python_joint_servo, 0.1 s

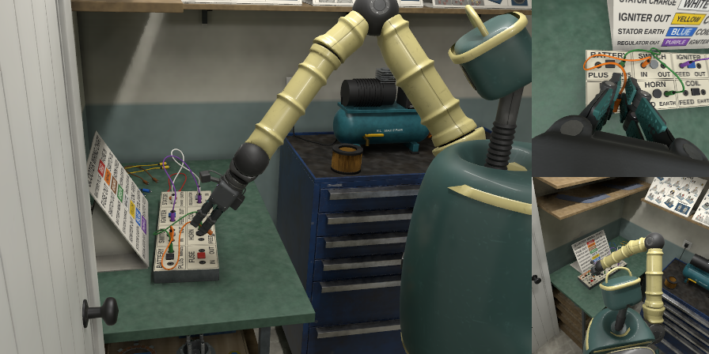R joints 144 7 33 118 -98 -24 92, 726 40 141, 53 16 -83, 29 -96 -1, 11. Torso joints 594. Base. Camera 31 1132 813, 39 -84 -38, -90 -44 4
arm.servo_j([2.507, 0.116, 0.582, 2.054, -1.716, -0.421, 1.608])
arm.gripper.move(0.011)
torso.move(0.594)
base.move(0.000, 0.000, 0.000)

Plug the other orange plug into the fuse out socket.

arm.servo_j([2.405, 0.197, 0.624, 2.065, -2.102, -0.535, 1.873])
arm.gripper.move(0.008)
